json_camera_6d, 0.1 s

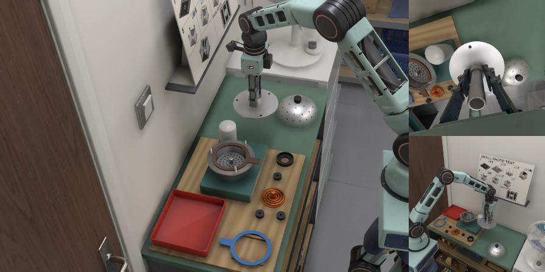R 162 -125 1756, 8 71 70, 32 -68 66, 33. Base. Camera 2188, -8 -71 -70
{"arm": {"position": [0.162, -0.125, 1.756], "rotation": [-0.945, -0.169, 0.279, 0.317, -0.682, 0.660], "gripper": 0.033}, "base": [0.000, 0.000, 0.000]}

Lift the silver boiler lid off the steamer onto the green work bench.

{"arm": {"position": [0.176, -0.104, 1.800], "rotation": [-0.945, -0.171, 0.279, 0.317, -0.685, 0.656], "gripper": 0.024}, "base": [0.000, 0.000, 0.000]}
